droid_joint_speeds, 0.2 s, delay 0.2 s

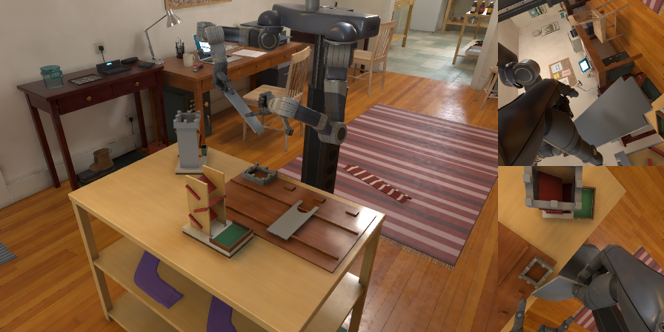R joints 41 94 -81 103 105 -90 136, 403 -71 328, -23 71 -66, 18 -63 -75, 0, tips 15 39 123, 17 51 125, 7 45 63, -10 43 56, -22 42 51. L joints 39 17 -35 105 95 -108 -139, 361 39 282, 39 -85 -35, 90 43 -5, 72, tips 15 13 123, 15 -105 124, 6 -44 74, -10 -40 66, -21 -39 60. Torso joints 631. Base. Camera 1238 1165 839, -52 -69 -50, -80 60 0

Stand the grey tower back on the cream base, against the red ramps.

[0.00, 0.00, 0.00, 0.00, 0.00, 0.00, 0.00, 1.00, 0.000, 0.000, 0.000, 0.000, 0.000, 0.000, 0.000, 0.000, 0.000, 0.000, 0.000, 0.000, 0.000, 0.000, 0.000, 0.08, 0.00, 0.06, 0.29, -0.10, 0.02, 0.86, 0.25, 0.000, 0.000, 0.000, 0.000, 0.000, 0.000, 0.000, 0.000, 0.000, 0.000, 0.000, 0.000, 0.000, 0.000, 0.000, 0.000, 0.000, 0.000, 0.00]
